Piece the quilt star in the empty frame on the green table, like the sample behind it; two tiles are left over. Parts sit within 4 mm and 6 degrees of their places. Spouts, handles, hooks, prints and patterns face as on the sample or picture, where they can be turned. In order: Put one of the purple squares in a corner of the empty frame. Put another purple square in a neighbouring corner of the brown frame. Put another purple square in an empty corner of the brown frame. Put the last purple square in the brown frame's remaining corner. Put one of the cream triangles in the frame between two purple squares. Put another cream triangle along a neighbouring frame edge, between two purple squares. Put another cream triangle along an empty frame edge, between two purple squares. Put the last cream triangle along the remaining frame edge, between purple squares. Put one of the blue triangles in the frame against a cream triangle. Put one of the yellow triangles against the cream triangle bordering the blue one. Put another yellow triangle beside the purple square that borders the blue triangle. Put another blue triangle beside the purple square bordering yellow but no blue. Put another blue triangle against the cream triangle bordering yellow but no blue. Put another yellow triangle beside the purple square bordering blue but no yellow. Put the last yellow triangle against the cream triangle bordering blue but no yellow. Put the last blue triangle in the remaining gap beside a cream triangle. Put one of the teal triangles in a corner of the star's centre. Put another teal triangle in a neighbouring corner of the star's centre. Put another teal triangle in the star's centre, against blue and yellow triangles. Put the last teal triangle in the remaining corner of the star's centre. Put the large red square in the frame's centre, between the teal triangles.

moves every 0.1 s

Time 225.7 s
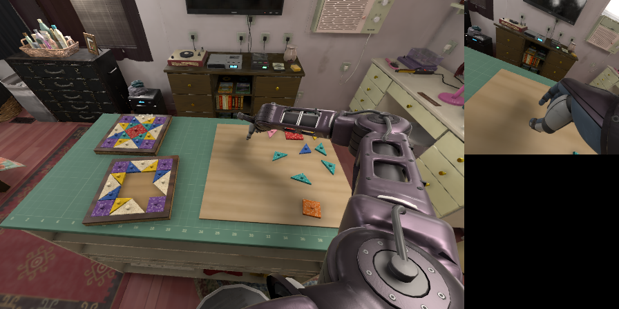C548 R521619396469595509528501596017t512518605i512560605m506536562r492534555l482533550e575561326 E472548

R555501520502518504500
R555502518502518503500e517496488
R556502517502518503500e514494491
R556502516502519504500
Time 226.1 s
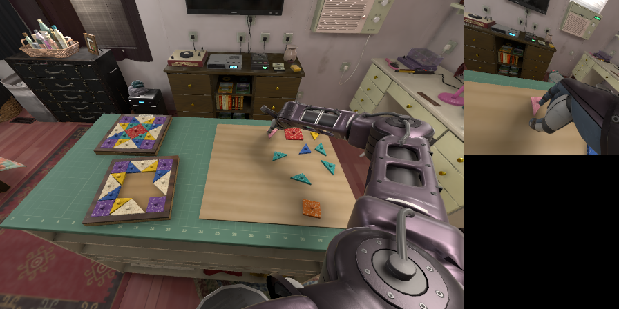C548 R544619403467592520552500585017t512518605i512560605m506536562r492534555l482533550e582560322 E472548

R557502514502520504500
R556502512502520503500
R556502511503520502500
R555502510503520502500
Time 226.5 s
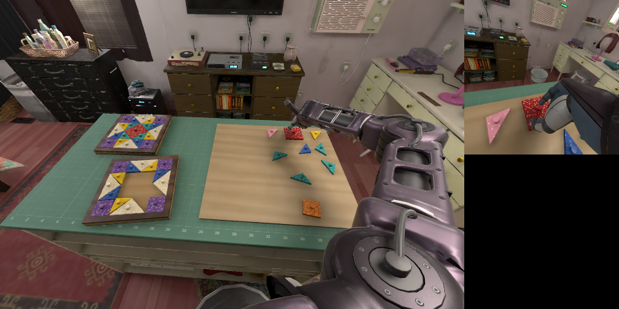C548 R567619408470590532574501567017t512518605i512560605m506536562r492534555l482533550e585560319 E472548

R554503510503519502500
R553505509503519502500
R552509508503519502500
R544515507503517501500
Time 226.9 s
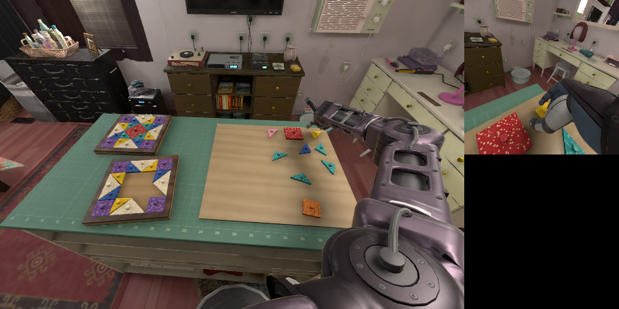C548 R589621411477587543590501544017t512518605i512560605m506536562r492534555l482533550e585561319 E472548

R533518506502513500500
R519517504501507500500
R509513503501503500500
R503509502
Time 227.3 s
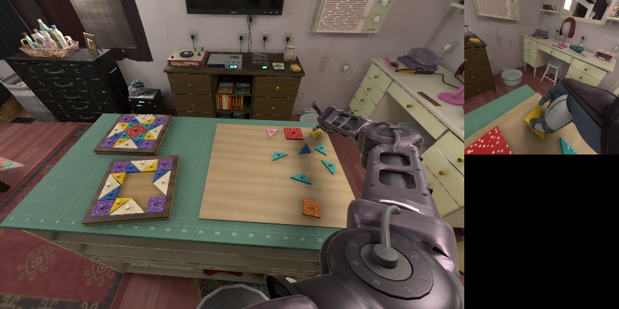C548 R596626412481586547593501536017t512518605i512560605m506536562r492534555l482533550e581565321 E472548

R501506502
hold
hold
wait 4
R500503502
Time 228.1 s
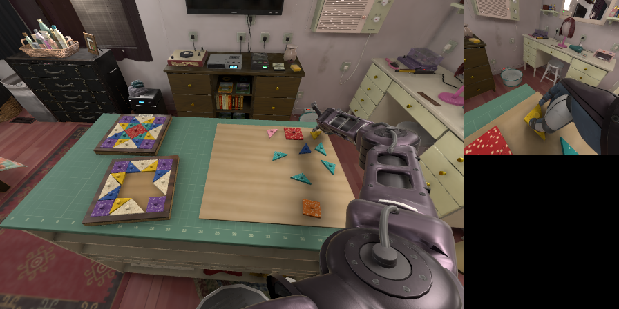C548 R596627412482586547593500536017t512518605i512560605m506536562r492534555l482533550e581566321 E472548

hold
hold
hold
R501507502499500500500t500505500i500494500
R501512501
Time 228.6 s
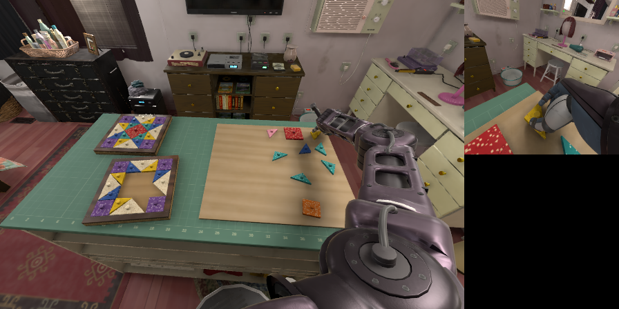C548 R596629412482587546593501536013t512521605i512557606m506536562r492534555l482533550e580567321 E472548

R501513502t500505500i500494500
R501510502t500505500i501494500
Rt500505500i501494500
Rt500505500i501494500
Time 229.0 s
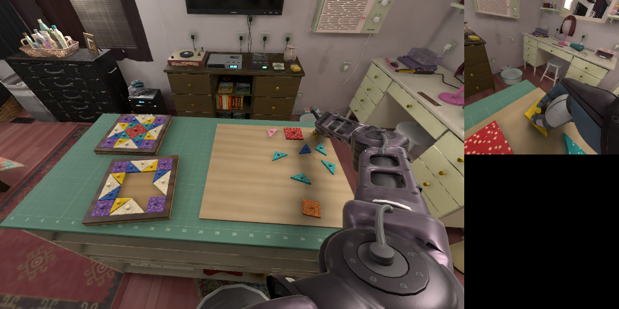C548 R596631412482587546593501536004t513526605i513550606m506536562r492534555l482533550e578569322 E472548

Rt500506500i501494500
Rt500502500i500495500
R501502502t500503499i500497499r500500499
Ri500498498m500500499l500500499
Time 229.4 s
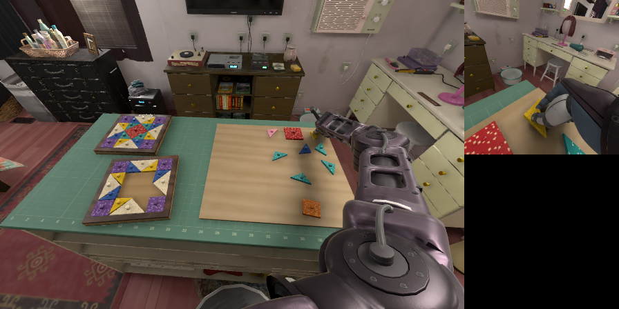C548 R597631412482587546593501536001t513528605i513547606m506536562r492534555l482533550e578569322 E472548

R500501502
R500499502t500502499r500500499e504493499
R501492502
R499485502
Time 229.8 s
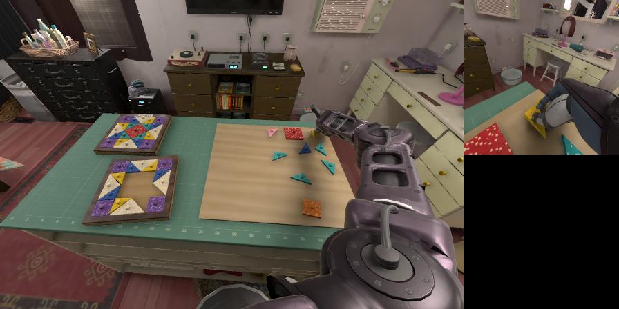C548 R596628412482587546593501536001t513528604i513547605m506536561r492534554l482533549e579566322 E472548

R490476501500496500500
R477472500500492500500
R463477498500489500500
R451486498500487500500
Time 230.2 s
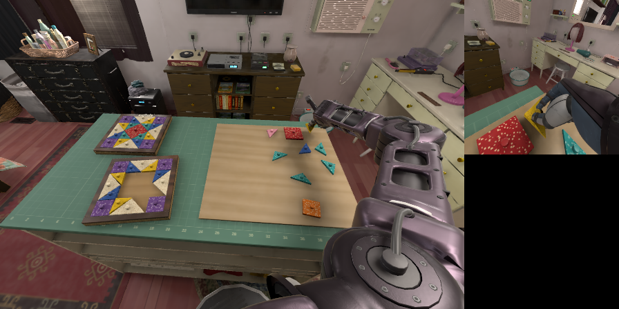C548 R584618411477587544588500547001t513528604i513547605m506536561r492534554l482533549e585561319 E472548

R446495497500486500500
R443499496500485500500
R444501494499485500500
R444502492499485501500e497497503
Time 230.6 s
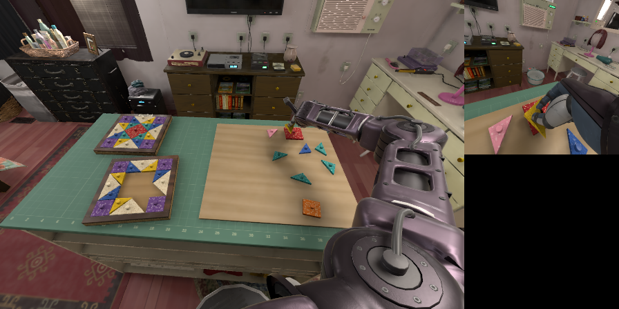C548 R561617408469587538577500564001t513528604i513547605m506536561r492534554l482533549e585560319 E472548

R445502491500485501500
R445502489500485500500
R445502487500485500500
R447502486500485500500
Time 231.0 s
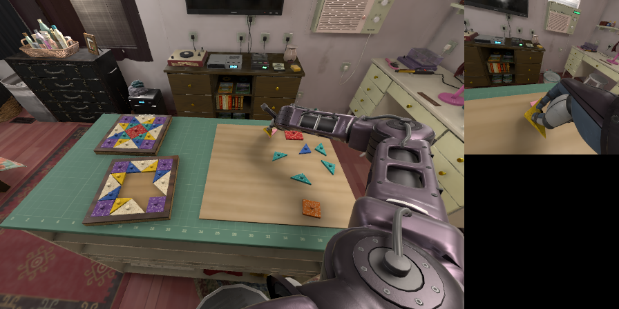C548 R537617402461587531562500579001t513528604i513547605m506536561r492534554l482533549e582561321 E472548

R447502484499485501500
R447502482499485501500e491500507
R448502480500486500500
R449501478500486500500
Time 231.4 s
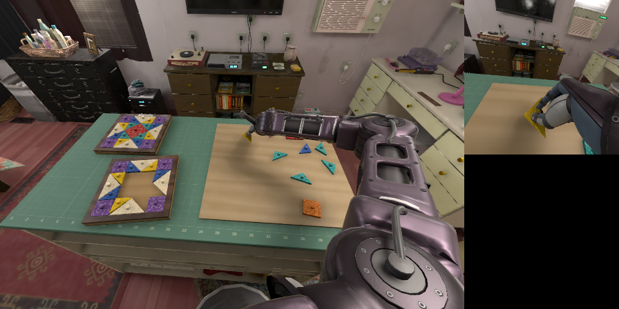C548 R515617393456587522544500590001t513528604i513547605m506536561r492534554l482533549e578561324 E472548

R450501476499485500500
R452502475499485500500
R452502474500486500500e485502508
R452501473500486501500e483501509
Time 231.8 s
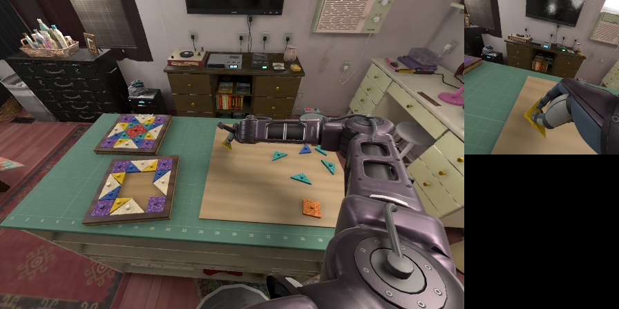C548 R497617383453587513526500596001t513528604i513547605m506536561r492534554l482533549e571564328 E472548

R452501472500485501500
R453502470499485500500
R454501469499485500500
R454501468500485500500e474503509
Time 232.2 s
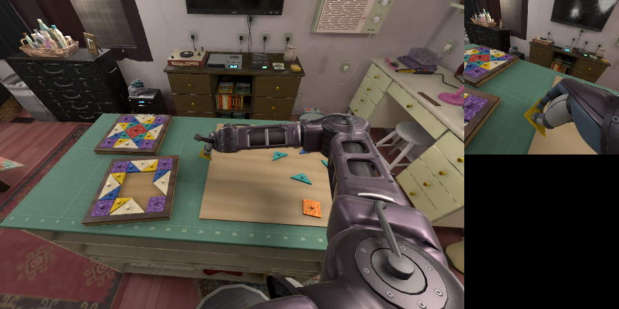C548 R474617368451587501503500600001t513528604i513547605m506536561r492534554l482533549e562566331 E472548

R454501468500486501500
R455501468500486501500
R456502468499485500500
R456502467500485500500e467503506
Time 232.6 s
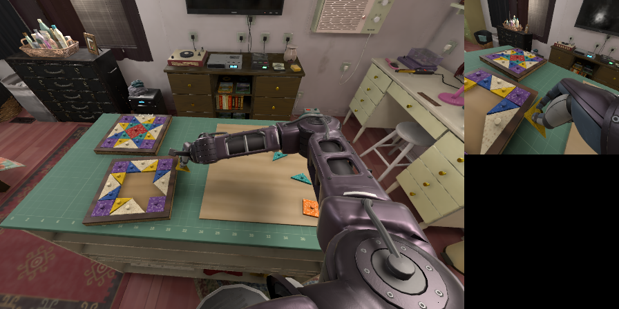C548 R458617355451587492484500599001t513528604i513547605m506536561r492534554l482533549e550568334 E472548

R456504466500486500500e464502505
R457506467500486500500
R463510472499488500500
R472512478499491501500
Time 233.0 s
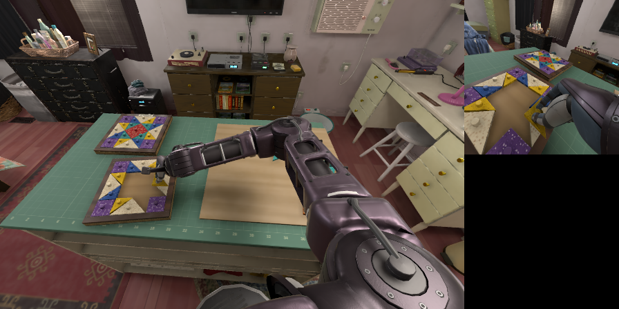C548 R441619341454587483466500594001t513528604i513547605m506536561r492534554l482533549e536570335 E472548

R483512487500495501500
R492510494
R497507499
R500504501
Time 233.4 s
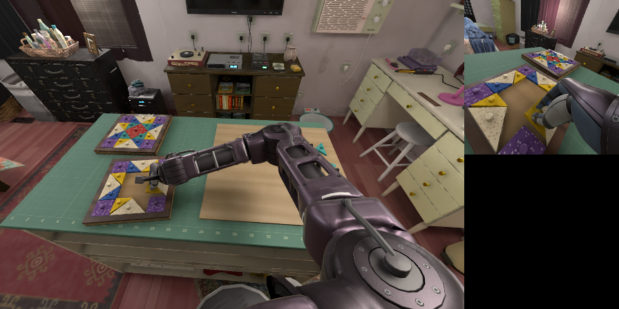C548 R435623337454587481461500592001t513528604i513547605m506536561r492534554l482533549e531574334 E472548

hold
hold
R500502502
hold
R500501501
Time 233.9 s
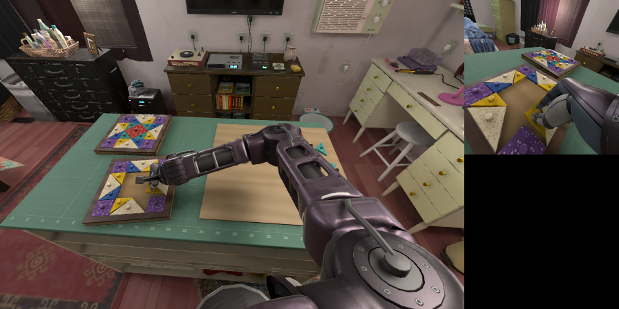C548 R436624337454587481462500592001t513528604i513547605m506536561r492534554l482533549e531574334 E472548

hold
hold
R500504502500498500500
R500506502
R500508502499497500500
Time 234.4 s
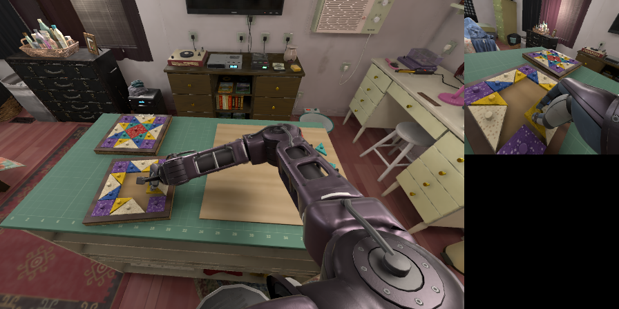C548 R435625337454587480460500592001t513528604i513547605m506536561r492534554l482533549e531574334 E472548

R500508501
R500509501500499500500
R500509501e498500500
R501507501e499500500
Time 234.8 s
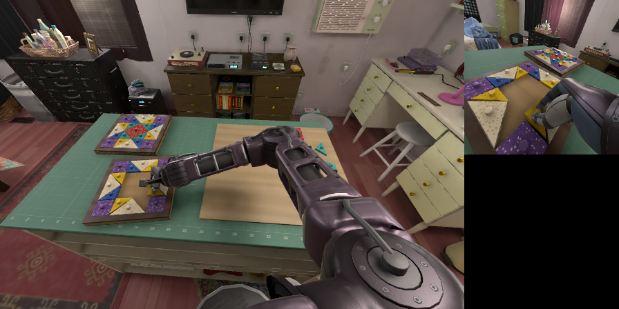C548 R435627337455587479458500591001t513528604i513547605m506536561r492534554l482533549e531575334 E472548

R503505501
R505503501
R506502501
R504503500
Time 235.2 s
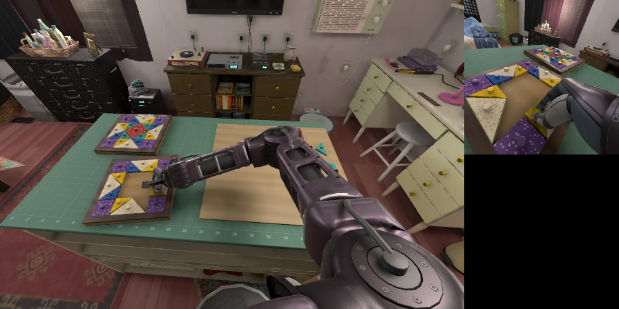C548 R437629336455587479458500591001t513528604i513548605m506536561r492534554l482533549e532576334 E472548

R502504501
hold
hold
Ri500499500m500500499
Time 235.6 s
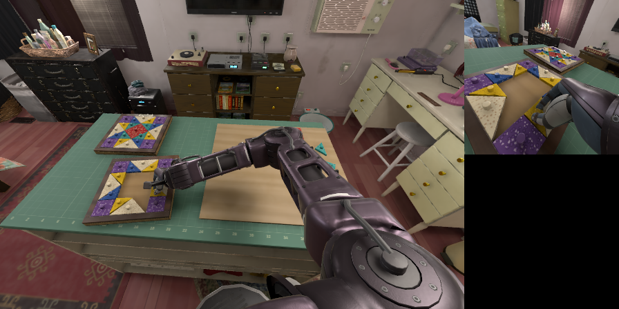C548 R437629336455587479458500591001t513528604i513547605m506536561r492534554l482533549e533576334 E472548

R500501501t500501500
Rt500499500i500501500m500500501
Rt500496500i500503500m500500501
R500500501t500494500i500505500
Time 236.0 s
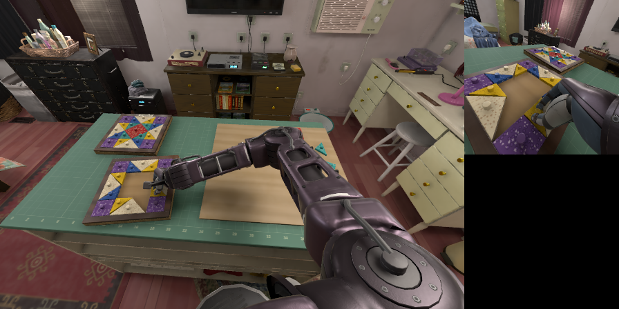C548 R437629336455587479458500591004t513526605i513549605m506536561r492534554l482533549e533576334 E472548

R501498502t500491500i499511500r500500501l500500501
R503491502t500494500
R507484504500500499500t500497500m500500501
R519480509501500498500r500500501
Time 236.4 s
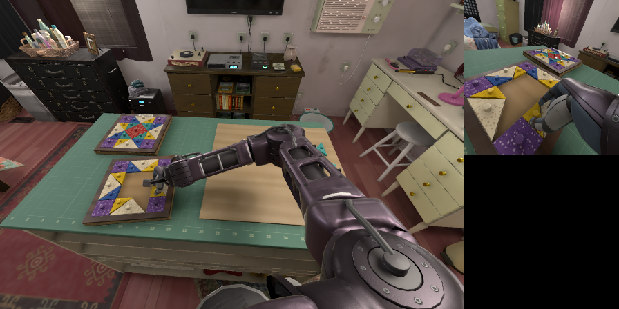C548 R438626337455587479458500591016t513519605i513559605m506536562r492534555l482533550e534574334 E472548

R533481514501500496500e529478505
R546486518502501495500e539476503
R552492520502501495500
R554497520502500495500
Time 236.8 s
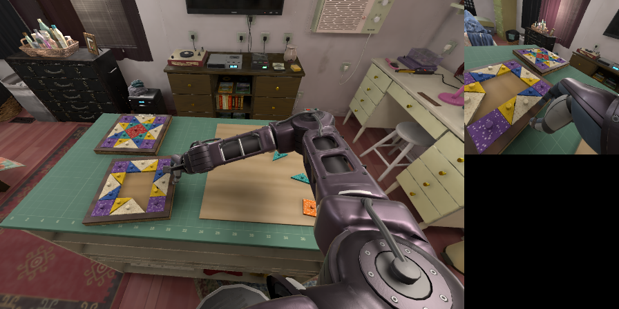C548 R456619343460590482459500591017t513519605i513560605m506536562r492534556l482533550e549565335 E472548

R553499521502500494500
R553500521502501494500
R554501521502501494500e542485485
R555501521502501495500e539484483
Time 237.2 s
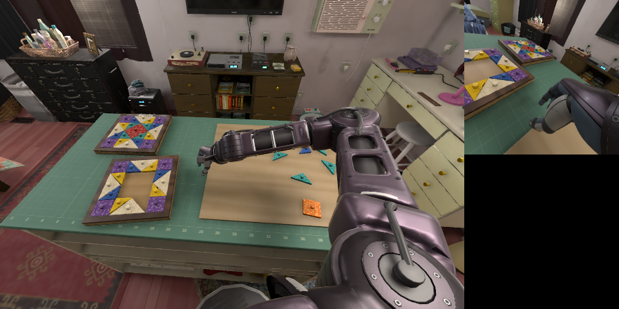C548 R478619351467593486460500592017t513519605i513560605m506536562r492534556l482533550e567560330 E472548

R555501522502501495500
R554502522502501494500
R554501521502501494500
R554501521502501494500
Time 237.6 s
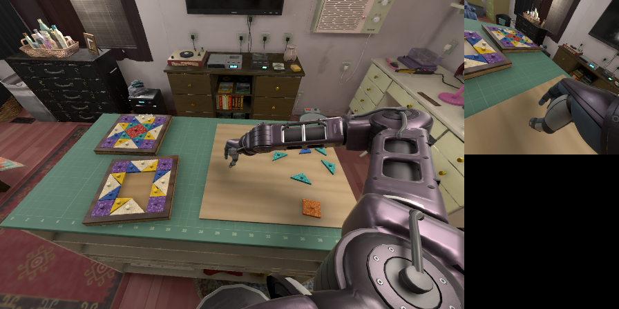C548 R501619360475596489461500592017t513519605i513560605m506536562r492534556l482533550e582556322 E472548

R554501521502501495500
R554501522502500495500
R555501522502500494500
R554502521502501494500
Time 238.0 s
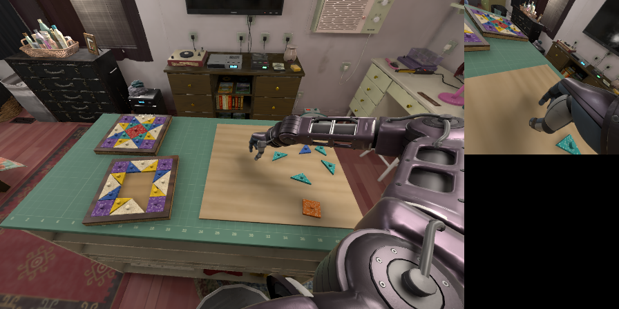C548 R523619368482598492462500592017t513519605i513560605m506536562r492534556l482533550e591554313 E472548

R555502521502501494500
R554501521502501494500
R554501521502501494500
R554502521502501494500
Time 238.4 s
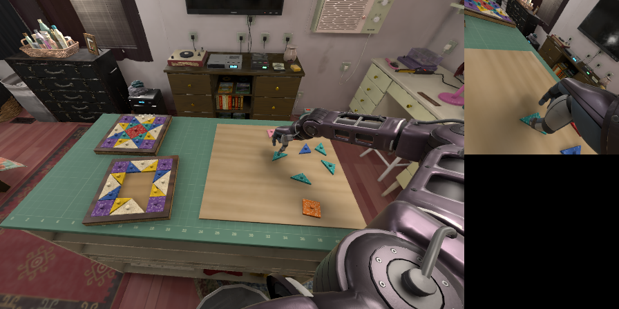C548 R546619377490599496463500593017t513519605i513560605m506536562r492534556l482533550e596553307 E472548

R554503521502500494500
R554506522502500494500
R552509521502501495500
R544514518502501495500
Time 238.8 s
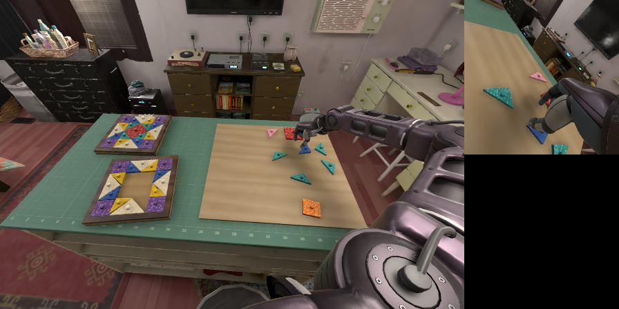C548 R566620384496600498464501593017t513519605i513560605m506536562r492534556l482533550e597553306 E472548

R533517513
R519516509501500498500
R509513505
R503509502500500499500
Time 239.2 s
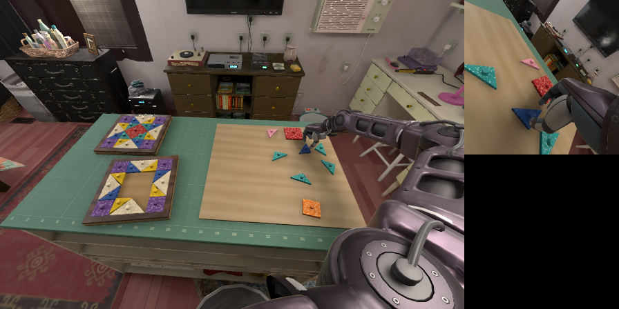C548 R578626389500600500465500594017t513519605i513560605m506536562r492534556l482533550e595555309 E472548

R501505501
hold
R500502502
hold
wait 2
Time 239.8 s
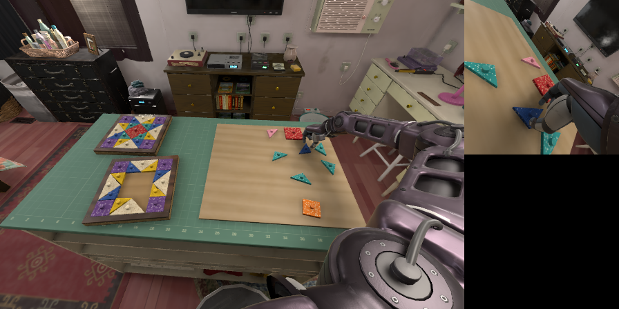C548 R578627389501600500465501594017t513519605i513560605m506536562r492534556l482533550e595555309 E472548

R501508502t500506500i500495500
R501513502
R500513502500500501500t500505500i500495500
R500510501t500504500i500495500
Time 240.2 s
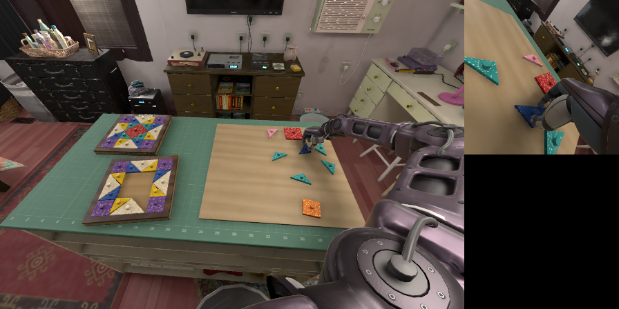C548 R578630389500600500465500594009t513524605i513555605m506536562r492534556l482533550e594557310 E472548

Rt500504500i501495500
Rt500504500i501495500
Rt500505500i501495500
Rt499505500i500495500
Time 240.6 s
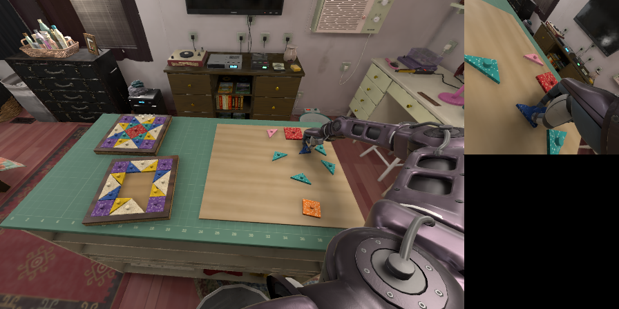C548 R578631389500600500465500594003t513528605i513551606m506536562r492534556l482533550e593557311 E472548

Rt500502499i500497499
R501501502m500500499r500500499l500500499
R501501502m500500498
R500499502i500499499r500500498
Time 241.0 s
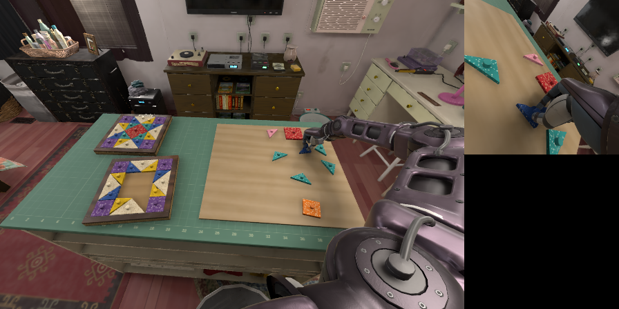C548 R578631389500600500465500594001t513529604i513549605m506537562r492534555l482533549e593557311 E472548

R500492502
R499485501
R491477497500496500500
R480473493500492500500
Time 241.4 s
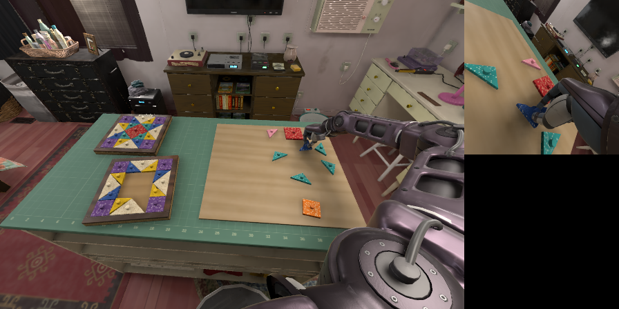C548 R576625388500600500463500593001t513529604i513549605m506537561r492534554l482533549e595555308 E472548

R466478488500489500500
R455486484500487500500
R450493482500485500500
R450498481499485500500
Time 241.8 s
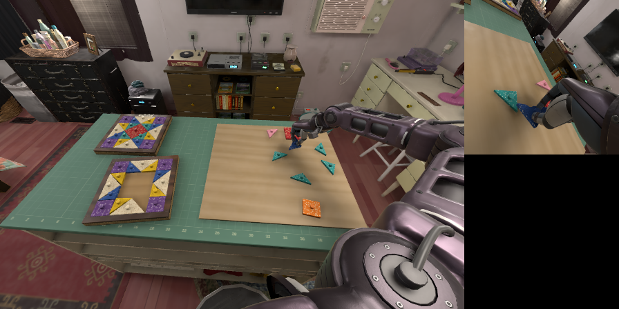C548 R559617381500600501447500585001t513529604i513549605m506537561r492534554l482533549e598553306 E472548

R449501481499485500500
R449502481500485501500
R449502481500485501500
R449501481499485501500
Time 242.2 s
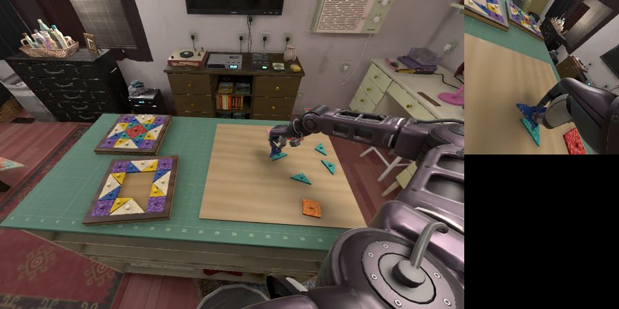C548 R541617374500600501432500573001t513529604i513549605m506537561r492534554l482533549e595554309 E472548

R448501481499485500500e488501515
R449501481499485500500e485500517
R449501481500485500500e483500518
R449502481500485500500
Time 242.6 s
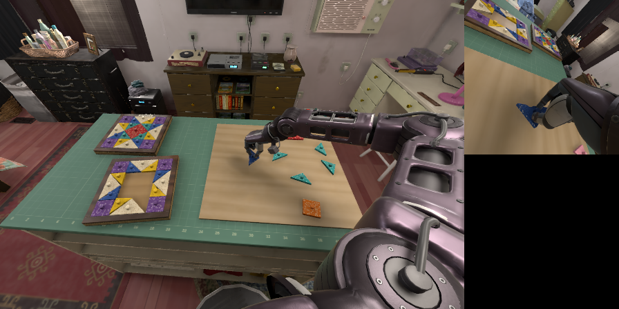C548 R517617364501600500416500554001t513529604i513549605m506537561r492534554l482533549e588554317 E472548

R449502481500485501500
R449501481499485501500
R450501481499485500500
R450501481500485500500
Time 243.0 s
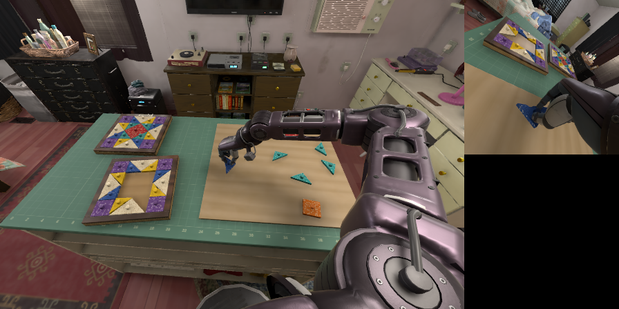C548 R495617355501600500406500535001t513529604i513549605m506537561r492534554l482533549e577556326 E472548

R449501481500485501500e464501520
R449501481500485501500
R450501482500485500500
R449501481500485500500
